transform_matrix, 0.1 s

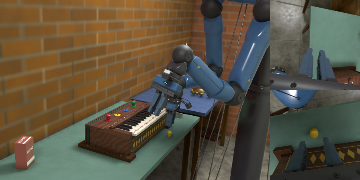R 301 -146 79, 8 -9 -99, 70 72 -1, 38. L 576 305 322, 46 8 -88, 58 -78 23, 15. Base. Camera 946 1241 677, -29 -92 -27, -96 29 4
right matrix: -0.713 0.696 0.083 0.301 0.690 0.718 -0.088 -0.146 -0.121 -0.005 -0.993 0.079; gripper: 0.038
left matrix: 0.667 0.584 0.462 0.576 0.623 -0.778 0.083 0.305 0.408 0.232 -0.883 0.322; gripper: 0.015
base: 0.000 0.000 0.000

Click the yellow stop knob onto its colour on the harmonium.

right matrix: -0.710 0.698 0.091 0.302 0.693 0.716 -0.086 -0.145 -0.125 0.001 -0.992 0.073
left matrix: 0.667 0.584 0.462 0.576 0.623 -0.778 0.083 0.305 0.408 0.233 -0.883 0.322
